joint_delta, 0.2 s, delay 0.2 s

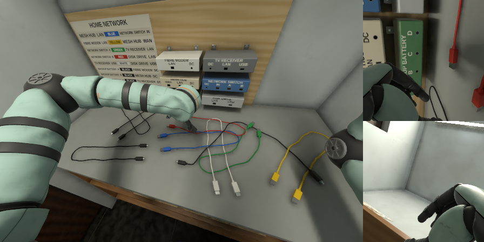R joints 98 20 16 107 -139 57 136, 506 -84 604, 74 63 21, -44 22 87, 16, tips 12 19 105, 13 59 105, 6 36 62. L joints 112 59 -88 114 93 -124 101, 588 201 91, 7 65 -75, -99 12 0, 16, tips 12 -19 105, 13 -59 105, 6 -36 63. Torso joints 113. Base. Head 17 27. Camera 246 26 414, 66 26 -70, 27 -96 -9

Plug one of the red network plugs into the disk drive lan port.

R500500500500501500500501t500499500i500500500m500500500 L480485485495474501520501i500500500m500500500 B500500500
